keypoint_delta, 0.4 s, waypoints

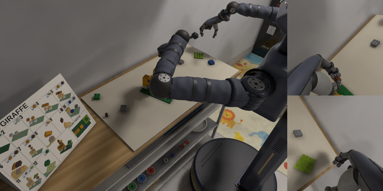R 434 756 1361, 0 100 0, -94 0 33, 60, tips 15 9 124, 23 84 125, 6 84 125, -10 40 66, -22 39 59. L 130 709 998, 0 100 1, 51 1 -86, 7, tips 15 -35 124, 23 -56 126, 6 -58 125, -10 -42 56, -22 -42 51. Camera 889, 0 70 72, 100 0 0

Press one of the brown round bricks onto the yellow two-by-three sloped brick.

R500501499504499500496499503t500500500i500500500m500500500r500500499l500500500 L440472444501500507498501487t501486495i498508497m499507497r500500500l500500500
